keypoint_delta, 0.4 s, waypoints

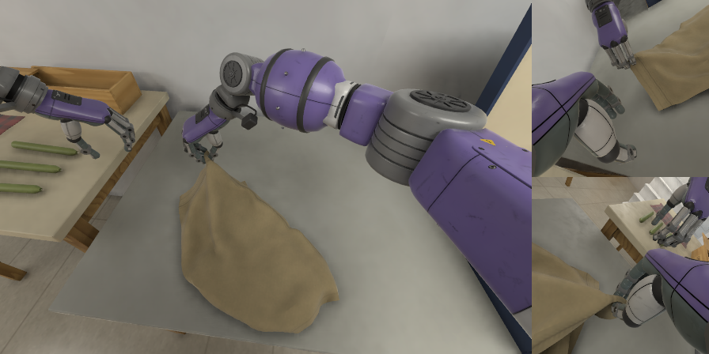R -141 382 383, -2 100 10, -99 0 -15, 1, tips 16 42 122, 21 58 124, 4 58 124, -13 56 122. L -345 335 363, 0 100 0, -90 0 -43, 50, tips 15 -14 124, 21 -79 125, 4 -79 125, -13 -79 122. Base. Head 0 50. Camera 517, 0 77 64, 100 0 0

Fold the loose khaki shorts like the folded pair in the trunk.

R519517502497500495506500496t500505498i500496499m500498499r500501500 L500500500504500502496500498t500499500i500500500m500501500r500500500 E500500
